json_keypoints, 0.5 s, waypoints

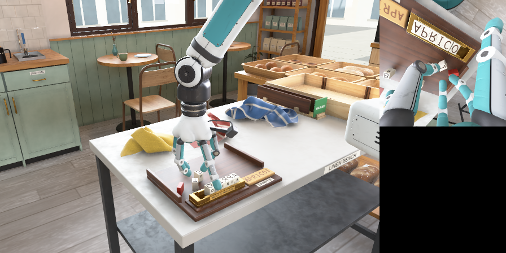R 434 404 77, 0 0 -100, 18 98 0, 29, tips 0 -22 147, 109 -35 133, 13 18 147, -13 18 147, -112 -36 130. Base. Camera -239 643 489, 87 -30 -39, -33 -94 -2
{"arm": {"points": [434.0, 403.7, 196.9, 429.4, 380.2, 76.8, 438.2, 428.0, 77.0], "thumb": [0.0, -22.5, 147.0], "index": [108.5, -34.9, 133.2], "middle": [13.2, 18.0, 147.1], "ring": [-12.9, 17.9, 147.0], "little": [-111.8, -36.4, 130.0]}, "base": [0.0, 0.0, 0.000]}

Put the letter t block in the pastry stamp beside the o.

{"arm": {"points": [433.5, 402.1, 197.0, 448.5, 381.9, 77.0, 418.1, 421.9, 77.0], "thumb": [0.0, -23.6, 147.0], "index": [111.7, -36.0, 130.0], "middle": [13.9, 18.6, 147.1], "ring": [-12.9, 18.1, 147.2], "little": [-112.3, -36.6, 129.5]}}
